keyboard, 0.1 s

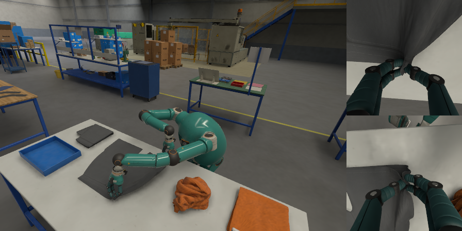R 1 840 971, 0 100 0, 86 0 -52, 0, tips 0 -5 141, 12 8 144, -12 7 144. L -306 868 658, -16 97 -20, 86 3 -52, 0, tips 0 7 142, 12 -9 144, -12 -8 144. Base. Camera 909, 2 45 89, 100 -5 0

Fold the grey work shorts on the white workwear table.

R> a4 r7 w2 L> a1 r3 index 0 2 0
